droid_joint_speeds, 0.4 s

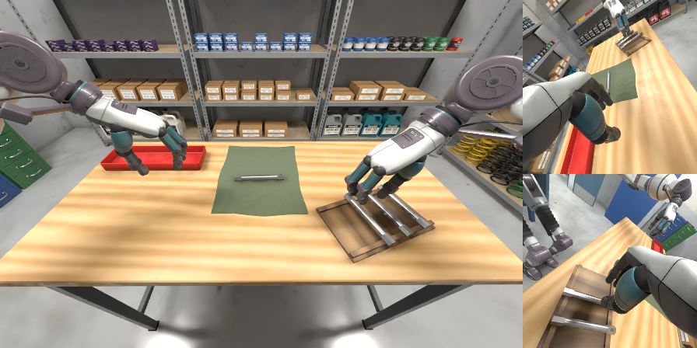R joints 124 75 -81 121 122 -74 -56, 553 -262 103, 2 0 -100, -16 99 -1, 32, tips 21 32 154, 30 85 155, 5 84 154. L joints 112 72 -62 120 107 -69 -24, 615 253 139, 0 -1 -100, -35 94 -1, 56, tips 21 -20 153, 30 -96 155, 6 -96 155. Torso joints 274. Base. Head 0 42. Camera 263 0 429, 74 0 -67, 0 -100 0

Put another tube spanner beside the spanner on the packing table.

[-0.10, -0.03, -0.06, -0.06, 0.03, -0.12, -0.43, 0.72, 0.000, 0.000, 0.000, 0.000, 0.000, 0.000, 0.000, 0.000, 0.000, 0.00, 0.00, 0.00, 0.00, 0.00, 0.00, 0.00, 0.53, 0.000, 0.000, 0.000, 0.000, 0.000, 0.000, 0.000, 0.000, 0.000, -0.001, 0.000, 0.000, 0.000, 0.00, 0.00]
